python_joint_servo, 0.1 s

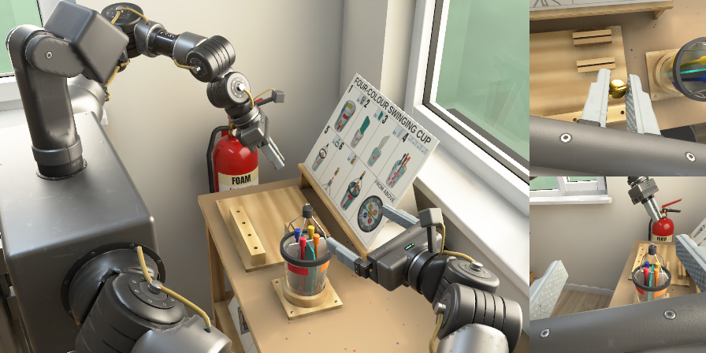R joints 56 51 -43 110 -43 42 -120, 473 -137 367, -14 99 -7, 98 15 14, 110. L joints 116 57 -114 122 -56 -8 -53, 541 301 253, 46 -24 -86, -46 -89 0, 17. Torso joints 827. Base. Camera 0 -780 947, 36 77 -52, 90 -43 -2
right.servo_j([0.980, 0.890, -0.750, 1.912, -0.752, 0.741, -2.088])
right.gripper.move(0.110)
left.servo_j([2.027, 0.992, -1.992, 2.132, -0.976, -0.138, -0.929])
left.gripper.move(0.017)
torso.move(0.827)
base.move(0.000, 0.000, 0.000)

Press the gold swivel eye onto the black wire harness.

left.servo_j([2.068, 0.883, -1.936, 2.166, -1.016, -0.097, -0.825])
left.gripper.move(0.000)
